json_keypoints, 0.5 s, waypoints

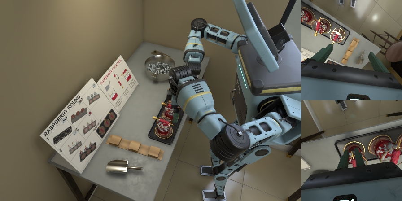R 344 -151 963, 5 -2 -100, 32 95 0, 20. L 439 177 1188, 0 0 -100, 1 100 0, 110. Base. Camera 514 847 1970, 4 -68 -74, -100 -7 1
{"right": {"points": [337.5, -148.2, 1082.8, 337.5, -169.4, 963.0, 350.0, -131.8, 962.9]}, "left": {"points": [438.3, 177.4, 1307.9, 439.3, 241.8, 1187.7, 438.5, 112.2, 1188.1]}, "base": [0.0, 0.0, 0.000]}

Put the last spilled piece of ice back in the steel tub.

{"right": {"points": [340.7, -148.0, 1135.7, 340.6, -169.1, 1015.9, 353.1, -131.6, 1015.8]}, "left": {"points": [438.4, 177.4, 1308.0, 439.2, 242.0, 1187.8, 438.5, 112.0, 1188.2]}, "base": [0.2, 0.4, 0.001]}
